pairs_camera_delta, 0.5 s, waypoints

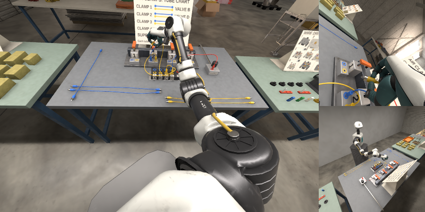R -44 -394 677, -31 19 93, -79 -59 -15, 1, tips 18 34 106, 19 56 108, 7 45 62, -10 43 56, -22 42 51. Base. Camera 503, 6 -57 -82

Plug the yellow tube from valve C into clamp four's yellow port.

position x=+152 y=+5 z=+17 rotation rx=+18.3 ry=+3.4 rz=-17.4 grip=-1 thumb thumb_x=+1 thumb_y=+9 thumb_z=-5 index index_x=+1 index_y=-8 index_z=-5 middle middle_x=+0 middle_y=+0 middle_z=+0 ring ring_x=+0 ring_y=+1 ring_z=-1 little little_x=+1 little_y=-1 little_z=+0 | base forward=+0 left=+0 turn_left=+0.0
